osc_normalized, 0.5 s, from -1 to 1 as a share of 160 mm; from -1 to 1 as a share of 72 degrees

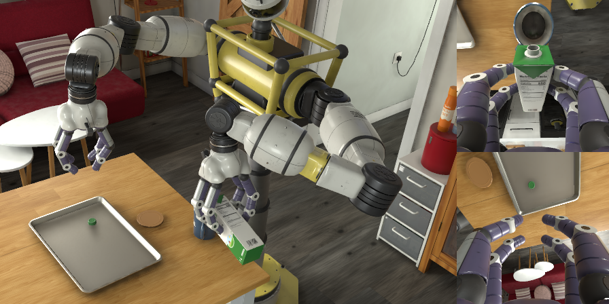R 822 57 1093, 1 -7 -100, 97 -22 2, 44, tips 30 -35 235, 29 35 234, -29 34 235, -29 -34 234. L 556 485 1038, 1 18 -98, -100 3 0, 61, tips 29 43 234, 29 -44 234, -29 -44 234, -29 44 234. Camera 1496 1603 2185, -54 -66 -53, -80 60 8

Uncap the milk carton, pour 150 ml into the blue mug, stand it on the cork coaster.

[0.002, -0.001, -0.001, 0.000, 0.000, 0.000, 0.57, 0.000, 0.000, 0.000, 0.000, 0.000, 0.000, 0.000, 0.000, 0.000, 0.000, 0.000, 0.000, -0.003, -0.024, 0.095, 0.199, -0.004, 0.001, 0.54, 0.000, 0.000, 0.000, 0.000, -0.007, 0.006, 0.000, -0.007, 0.001, 0.000, 0.005, 0.006]
